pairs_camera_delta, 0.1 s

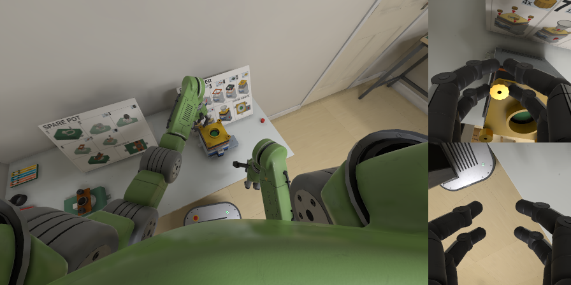R 156 147 677, 0 44 90, 16 -88 44, 37, tips 18 -27 146, 18 26 147, -18 26 146, -18 -26 146. L -79 -91 821, 0 45 89, 81 -52 27, 3, tips 19 11 145, 18 -8 144, -18 -18 147, -18 18 147. Base. Camera 855, 0 -45 -89

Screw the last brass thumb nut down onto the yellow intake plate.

R: position x=+0 y=+0 z=+0 grip=+1 thumb thumb_x=+0 thumb_y=-1 thumb_z=+1 index index_x=+0 index_y=+0 index_z=+0 middle middle_x=+0 middle_y=-1 middle_z=+0 ring ring_x=+0 ring_y=+1 ring_z=+0 | L: position x=+8 y=-3 z=+2 rotation rx=+0.5 ry=+12.7 rz=+25.2 grip=-3 thumb thumb_x=+0 thumb_y=-3 thumb_z=-1 index index_x=+0 index_y=+4 index_z=-2 middle middle_x=+0 middle_y=+13 middle_z=-5 ring ring_x=+0 ring_y=-14 ring_z=-5 | base forward=+0 left=+0 turn_left=+0.0
